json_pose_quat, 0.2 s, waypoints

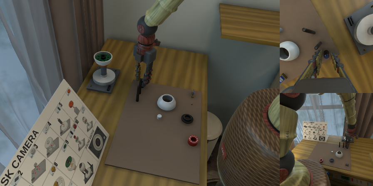R 516 -365 55, 0 0 -100, 80 -60 0, 34. Camera 541 537 829, -2 -72 -69, -100 -4 6
{"arm": {"position": [0.516, -0.365, 0.055], "rotation": [0.000, 0.896, 0.445, 0.002], "gripper": 0.034}}

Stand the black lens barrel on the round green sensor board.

{"arm": {"position": [0.515, -0.365, 0.054], "rotation": [0.001, 0.896, 0.445, 0.002]}}
